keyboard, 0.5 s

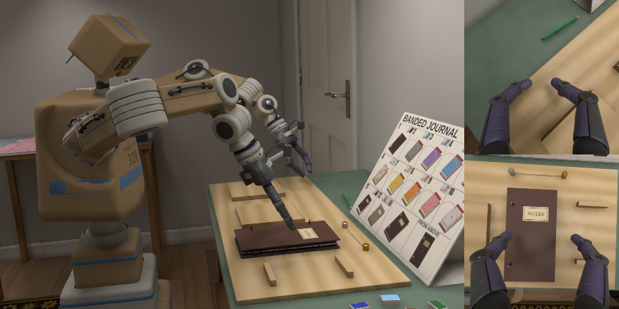R 91 375 1035, 43 90 4, 11 -1 -99, 102, tips 0 -59 146, 0 59 147. L 201 399 1487, 46 83 -32, -56 0 -83, 31, tips 0 24 146, 0 -24 147. Base. Camera 465, -1 22 98, 100 6 0

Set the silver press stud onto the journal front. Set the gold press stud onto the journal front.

R> f1 s2 L> s2 B 2 -110 0.2
